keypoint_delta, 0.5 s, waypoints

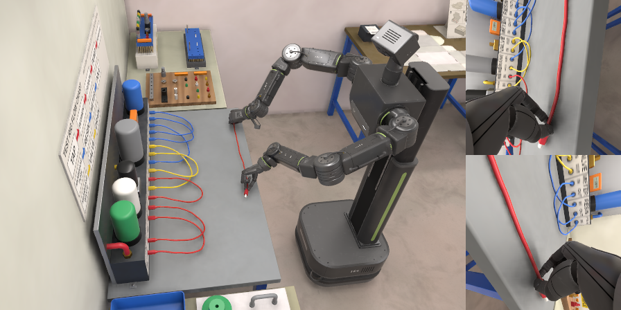R 52 1268 1549, -9 82 57, -99 0 -15, 0, tips 13 32 103, 14 48 104, 6 37 53, -8 36 47, -18 35 43. L 106 1267 1115, -15 82 -55, 97 1 -25, 0, tips 12 -31 105, 14 -45 106, 5 -37 57, -8 -34 52, -17 -33 47. Base. Camera 1279, 3 69 72, 100 -4 0

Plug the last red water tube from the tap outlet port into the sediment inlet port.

R501470492499499500499499500t501505499i501496499m500500501r500500500l500499501 L499471507500500501500500501t502486495i502515494m500500496r500500497l500499496 B500500500
